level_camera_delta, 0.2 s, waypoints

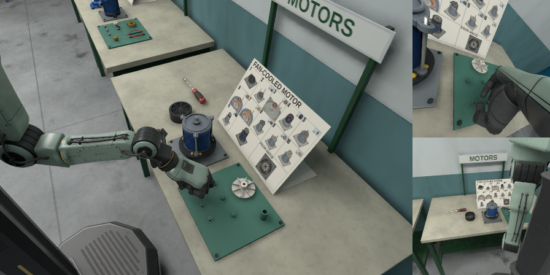R -41 800 526, 0 100 0, 99 0 -15, 5, tips 22 39 129, 24 73 130, 8 52 90, -13 48 80. Base. Camera 835, 0 72 69, 100 0 0

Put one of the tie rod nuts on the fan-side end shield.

R501518503500500499501t500500500i500500500m500500500r500500500
